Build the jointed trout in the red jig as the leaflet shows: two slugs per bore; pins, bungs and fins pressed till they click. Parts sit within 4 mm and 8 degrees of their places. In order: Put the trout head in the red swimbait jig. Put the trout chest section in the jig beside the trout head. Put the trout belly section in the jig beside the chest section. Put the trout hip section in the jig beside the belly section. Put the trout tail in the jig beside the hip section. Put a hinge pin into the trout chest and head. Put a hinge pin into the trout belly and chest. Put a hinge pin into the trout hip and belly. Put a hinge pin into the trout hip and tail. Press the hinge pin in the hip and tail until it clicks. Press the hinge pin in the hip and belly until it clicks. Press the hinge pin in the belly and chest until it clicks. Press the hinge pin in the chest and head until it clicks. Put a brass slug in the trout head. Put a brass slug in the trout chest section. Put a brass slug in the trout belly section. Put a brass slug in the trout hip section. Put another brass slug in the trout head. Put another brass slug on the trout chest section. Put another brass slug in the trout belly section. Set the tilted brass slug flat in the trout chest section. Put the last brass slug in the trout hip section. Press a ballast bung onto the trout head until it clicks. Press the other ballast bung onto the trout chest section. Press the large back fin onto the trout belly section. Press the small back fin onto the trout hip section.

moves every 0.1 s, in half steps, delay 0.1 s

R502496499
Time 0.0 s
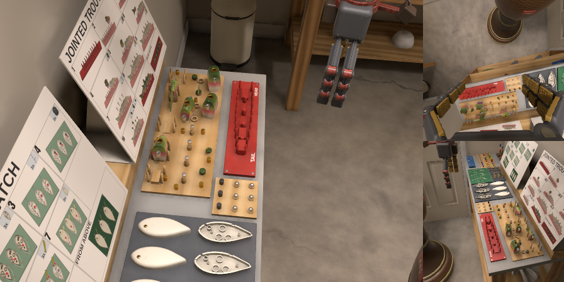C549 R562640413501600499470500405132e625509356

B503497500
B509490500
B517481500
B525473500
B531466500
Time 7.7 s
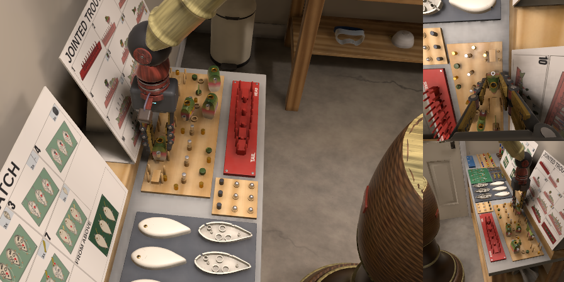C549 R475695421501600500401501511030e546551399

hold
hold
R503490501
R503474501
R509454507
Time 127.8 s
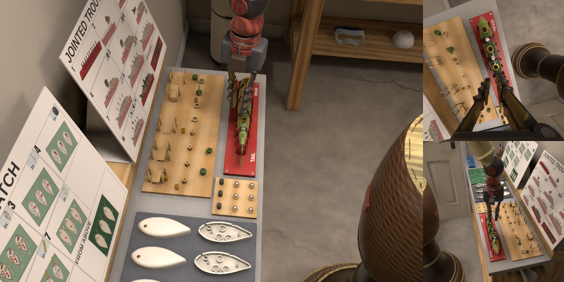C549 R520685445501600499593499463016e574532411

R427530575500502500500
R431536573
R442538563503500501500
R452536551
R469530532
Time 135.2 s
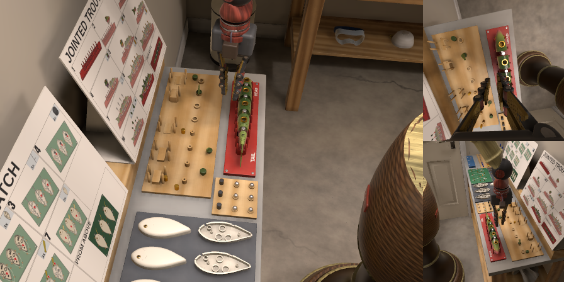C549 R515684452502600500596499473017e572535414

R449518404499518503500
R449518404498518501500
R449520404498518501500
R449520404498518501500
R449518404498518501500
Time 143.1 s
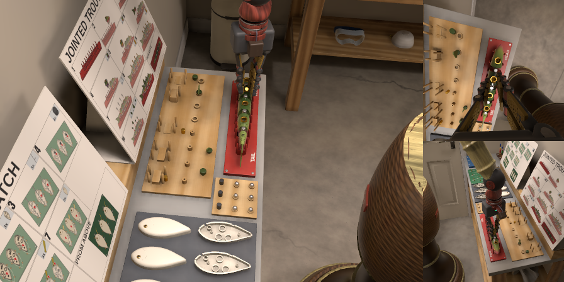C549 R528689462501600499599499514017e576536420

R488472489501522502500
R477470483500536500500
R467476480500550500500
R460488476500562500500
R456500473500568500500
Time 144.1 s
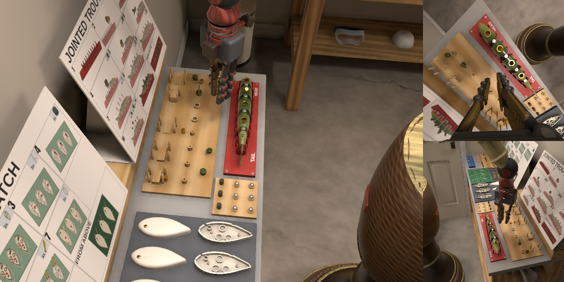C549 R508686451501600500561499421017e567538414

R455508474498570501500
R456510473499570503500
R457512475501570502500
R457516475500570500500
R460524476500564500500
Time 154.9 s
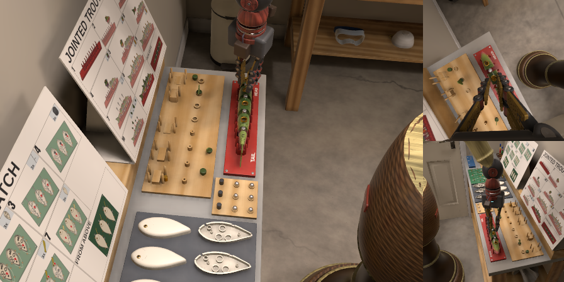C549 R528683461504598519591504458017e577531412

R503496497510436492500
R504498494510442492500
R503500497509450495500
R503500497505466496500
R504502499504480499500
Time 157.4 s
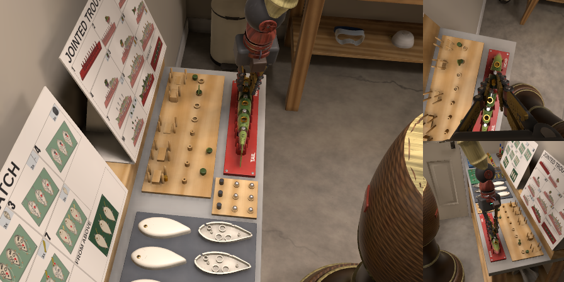C549 R528688462498596529599499512014e576533411

hold
hold
hold
hold
R501492497
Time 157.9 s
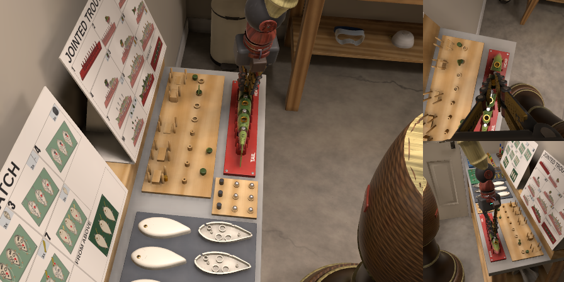C549 R528688462498596529599499512009e576533411

R501482497
R504478499498502501500
R504480499494504500500
R502484499485506501500
R503486503473510501500
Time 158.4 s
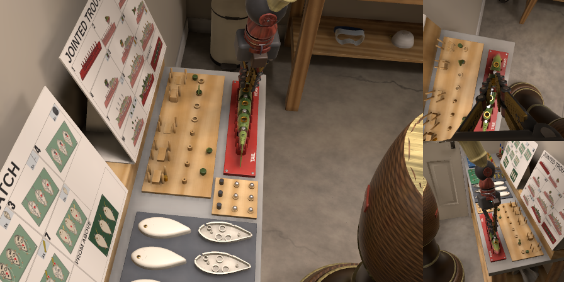C549 R528685462498596527599499511009e578530411

R503490508462514501500
R501496510451518500500
R501502510447520500500
R499508509451518500500
R499510504464512500500
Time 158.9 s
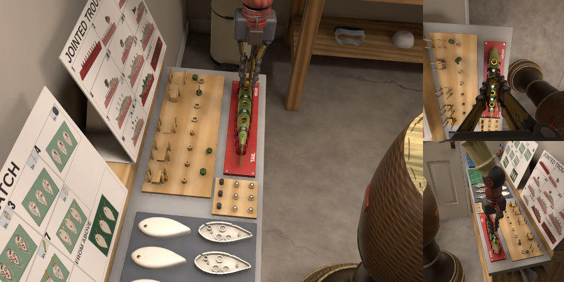C549 R528684464499599486600500495009e576535429

R502510499477508502500
R503506497489506500500
R502504495496502499500
hold
hold
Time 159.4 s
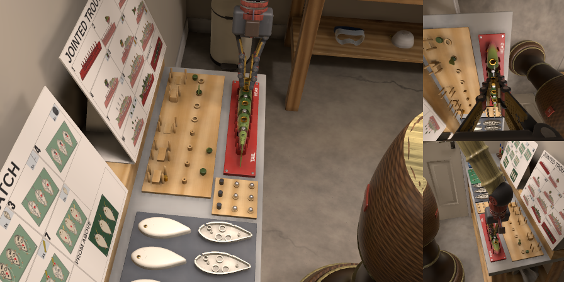C549 R528687464498596471599499489009e575539434

hold
hold
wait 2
R502498499501500502500
R503498501499500504500
R503500501498500505500
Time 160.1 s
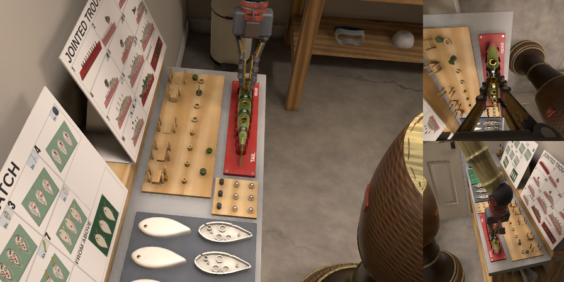C549 R528687465498596471599499489009e576539434

R503502501498502505500
hold
R501500497
hold
hold
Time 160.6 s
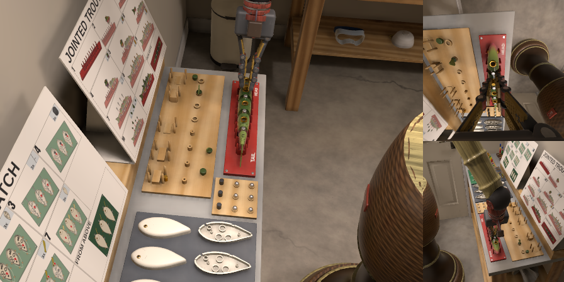C549 R528688466494595470599502488009e577540436

hold
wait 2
R503496497500504500500
R503496497500510500500
R502496495500514500500
R502498495500516500500
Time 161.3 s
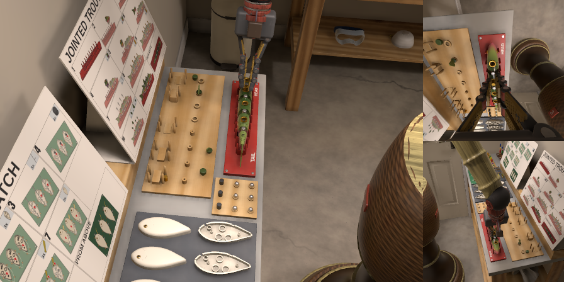C549 R528688465493595470599502485009e577540436

R503500497501514497500
R503502497502508499500
R501502497500504500500
hold
R501498497
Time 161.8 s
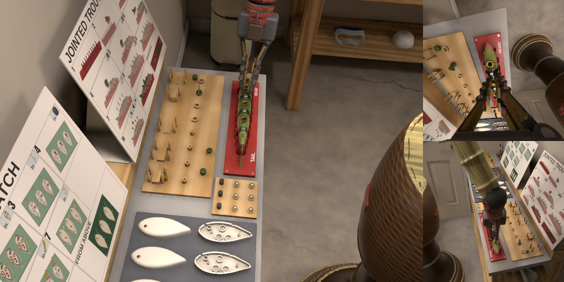C549 R528689465491595471597501475009e577540436

hold
hold
R501496497500500500510
R501496497500500500506
hold
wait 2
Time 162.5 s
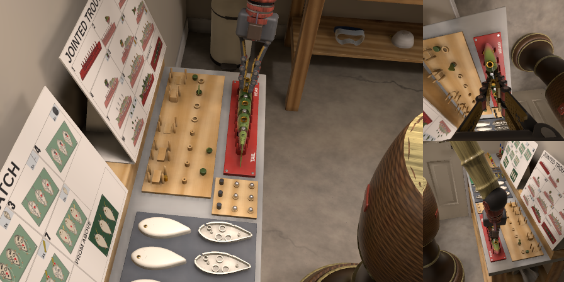C549 R528689465491595471597501475014e577540436

hold
R501490496
R498476494502500499500
R485466482504504499500
R471464461506506498500
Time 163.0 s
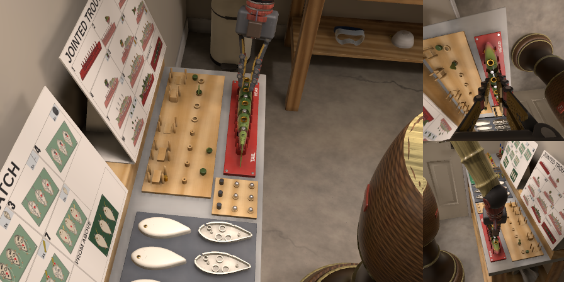C549 R527685464491596472596501474015e578537433

R455472439507510495500
R440486420509512495500
R431500408509514495500
R431508406509514495500
R431512408511514496500
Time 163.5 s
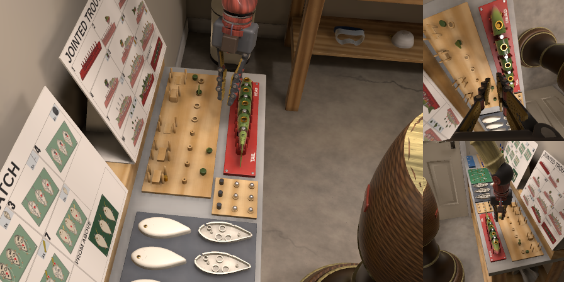C549 R512683445494598480593499464015e572533421

R431514408511516496500
R431516408509516497500
R430516410509514497500
R432518410509514497500
R430520410510516499500
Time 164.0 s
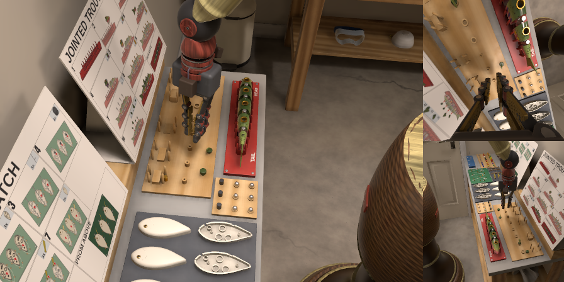C549 R491689418497600493587499450015e556538401

R438524420508514499500
R449528435506512498500
R467532454504508499500
R483530476503504501500
R495522491501502502500
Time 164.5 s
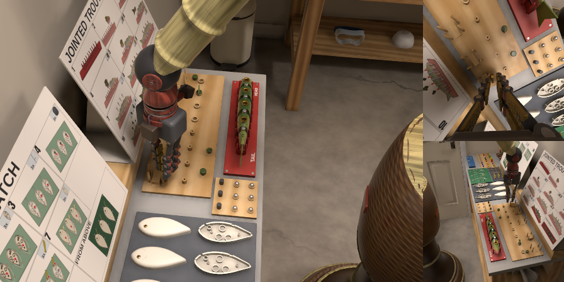C549 R478697403500600500582500443015e545547390

R499510498
R503502501
hold
hold
hold
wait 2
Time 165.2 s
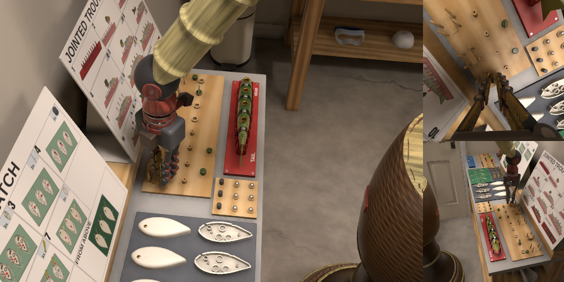C549 R478699402499600500582501442015e544548390

hold
hold
R504496505
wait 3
R501502502
R499508503
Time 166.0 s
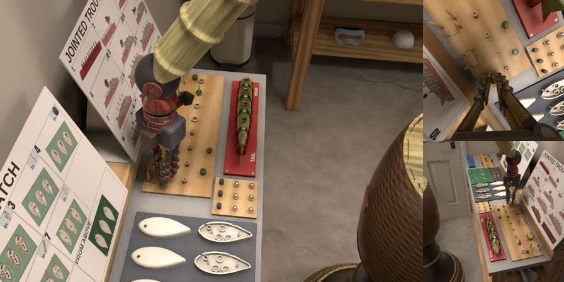C549 R478699403499600500582501442015e544548391

R501514504500502500500
R501514504
R501508504
R501502502
hold
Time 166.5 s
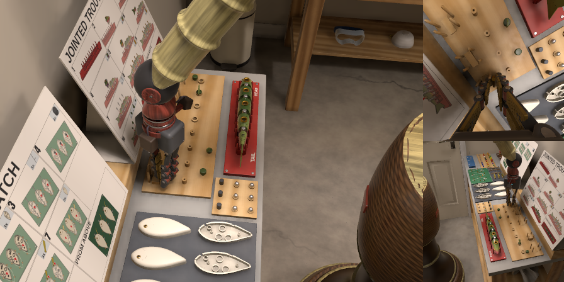C549 R477703404499600500581500442015e543551391

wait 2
R502498499
R502496499
hold
R504496499
R504498499
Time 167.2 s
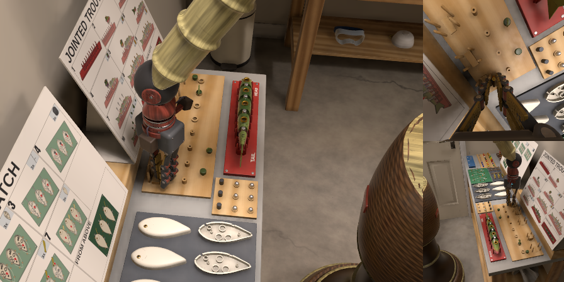C549 R477703403499600500581501442015e543551391

Re485508499
hold
hold
hold
R503498501500500500485
hold
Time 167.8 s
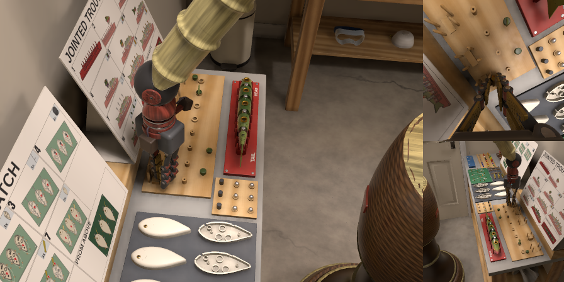C549 R477703403499600500581501442015e542550391

hold
hold
hold
hold
hold
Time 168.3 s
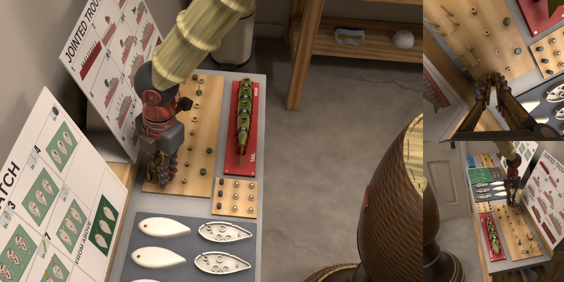C549 R477703403499600500581501442010e542551391

hold
hold
hold
R503490501
R503476501
